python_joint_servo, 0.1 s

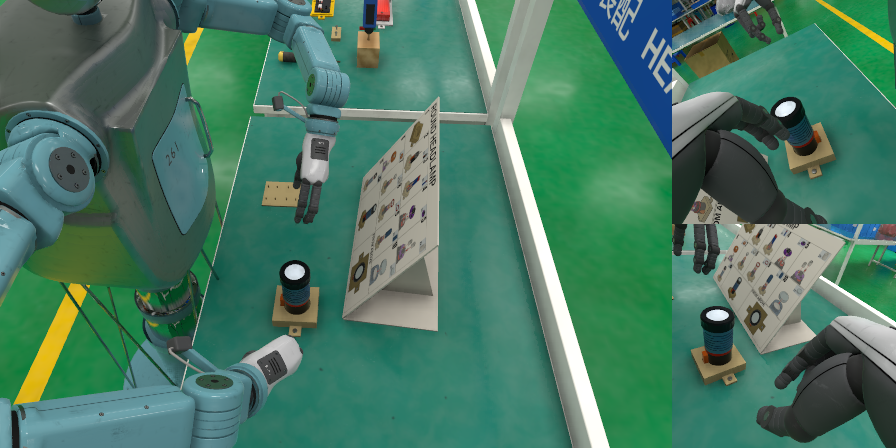R joints 29 97 -58 120 134 -32 -37, 301 -308 183, -27 40 -88, 83 56 0, 12, tips 16 28 124, 15 66 125, 6 43 74. L joints 66 41 -80 117 87 -55 -6, 322 40 177, -28 -7 -96, -20 98 -1, 81, tips 15 1 124, 24 -95 126, 6 -95 125. Torso joints 379. Base. Camera 414 -670 904, -2 67 -75, 100 4 1
right.servo_j([0.512, 1.695, -1.012, 2.099, 2.330, -0.563, -0.650])
right.gripper.move(0.012)
right.move_thumb(0.016, 0.028, 0.124)
right.move_index(0.015, 0.066, 0.125)
right.move_middle(0.006, 0.043, 0.074)
left.servo_j([1.148, 0.718, -1.401, 2.037, 1.516, -0.959, -0.098])
left.gripper.move(0.081)
left.move_thumb(0.015, 0.001, 0.124)
left.move_index(0.024, -0.095, 0.126)
left.move_middle(0.006, -0.095, 0.125)
torso.move(0.379)
base.move(0.000, 0.000, 0.000)

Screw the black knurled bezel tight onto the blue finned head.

right.servo_j([0.511, 1.694, -1.011, 2.099, 2.329, -0.564, -0.649])
right.move_middle(0.007, 0.044, 0.074)
left.servo_j([1.143, 0.744, -1.397, 2.054, 1.503, -0.953, -0.052])
left.move_thumb(0.016, 0.001, 0.124)
left.move_index(0.023, -0.095, 0.125)
